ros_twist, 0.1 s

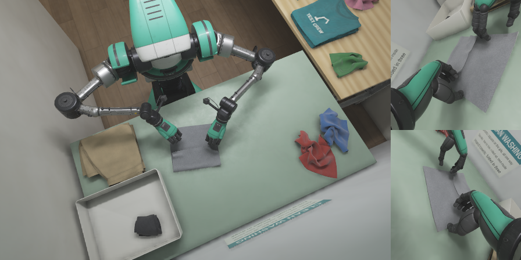R 437 -70 52, 4 4 -100, 78 62 6, 48, tips 15 15 124, 21 78 125, 4 78 125, -13 79 121, -28 81 109. L 508 116 52, 2 -3 -100, -71 71 -4, 35, tips 15 -23 124, 21 -72 125, 4 -73 125, -13 -73 122, -27 -76 109. Base. Camera 791 -33 1206, -28 6 -96, 29 96 -2

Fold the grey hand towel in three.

right_twist: {linear: {x: 0.000, y: 0.000, z: 0.000}, angular: {x: 0.00, y: 0.00, z: 0.00}}
right_gripper: {position: 0.048}
right_thumb: {thumb_x: 0.000, thumb_y: 0.000, thumb_z: 0.000}
right_index: {index_x: 0.000, index_y: 0.000, index_z: 0.000}
right_middle: {middle_x: 0.000, middle_y: 0.000, middle_z: 0.000}
right_ring: {ring_x: 0.000, ring_y: 0.000, ring_z: 0.000}
right_little: {little_x: 0.000, little_y: 0.000, little_z: 0.000}
left_twist: {linear: {x: 0.114, y: -0.028, z: -0.003}, angular: {x: 0.08, y: 0.01, z: -0.08}}
left_gripper: {position: 0.031}
left_thumb: {thumb_x: 0.002, thumb_y: -0.046, thumb_z: -0.012}
left_index: {index_x: 0.000, index_y: 0.017, index_z: 0.000}
left_middle: {middle_x: 0.000, middle_y: 0.016, middle_z: 0.000}
left_ring: {ring_x: 0.000, ring_y: 0.000, ring_z: 0.000}
left_little: {little_x: 0.000, little_y: 0.019, little_z: 0.000}
cmd_vel: {linear: {x: 0.000, y: 0.000}, angular: {z: 0.00}}
